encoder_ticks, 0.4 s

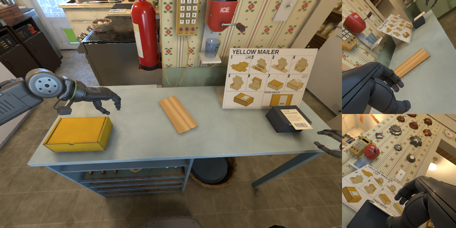R joints 153 140 -135 75 154 -55 -99, 392 -592 893, 87 20 -46, 47 0 88, 32, tips 12 17 104, 18 61 105, 3 62 105, -11 63 102, -23 64 92. L joints 77 68 -74 112 101 -52 -21, 508 195 976, 7 -12 -99, -50 85 -14, 26, tips 12 -20 105, 17 -59 106, 3 -58 105, -10 -59 102, -23 -61 92. Torso joints 680. Base. Head -3 48. Camera 150 -5 1349, 66 -3 -75, -5 -100 0
3788,3637,513,2905,3797,1425,925,32,12,17,104,18,61,105,3,62,105,-11,63,102,-23,64,92,2920,2821,1211,3325,3196,1455,1814,26,12,-20,105,17,-59,106,3,-58,105,-10,-59,102,-23,-61,92,680,0,0,2048,2014,2594

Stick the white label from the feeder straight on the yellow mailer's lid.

3877,3624,442,2850,3779,1438,903,28,12,20,104,18,58,105,3,59,105,-11,60,102,-23,61,92,2920,2820,1211,3323,3196,1455,1814,26,13,-20,105,17,-59,106,3,-58,106,-10,-59,102,-23,-61,92,680,0,0,2048,2016,2594
